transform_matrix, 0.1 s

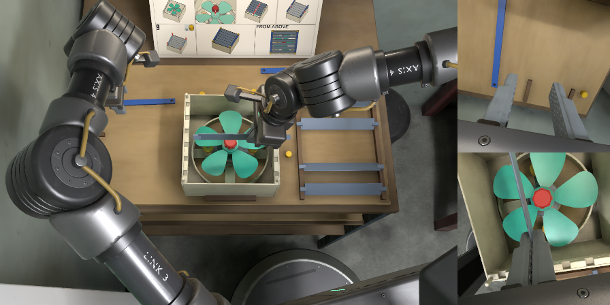R 464 120 179, 2 27 -96, 97 -25 -5, 1. L 605 368 197, 0 0 -100, -97 24 0, 37. Base. Camera 168 260 1045, 30 -9 -95, -25 -97 1
right matrix: 0.250 0.968 0.018 0.464 0.932 -0.245 0.269 0.120 0.265 -0.050 -0.963 0.179; gripper: 0.001
left matrix: -0.238 -0.971 0.001 0.605 -0.971 0.238 0.004 0.368 -0.005 0.000 -1.000 0.197; gripper: 0.037
base: 0.000 0.000 0.000

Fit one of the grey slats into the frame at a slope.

right matrix: 0.257 0.966 0.020 0.468 0.930 -0.253 0.267 0.139 0.263 -0.050 -0.963 0.165; gripper: 0.000
left matrix: -0.238 -0.971 0.001 0.605 -0.971 0.238 0.004 0.368 -0.004 0.000 -1.000 0.197
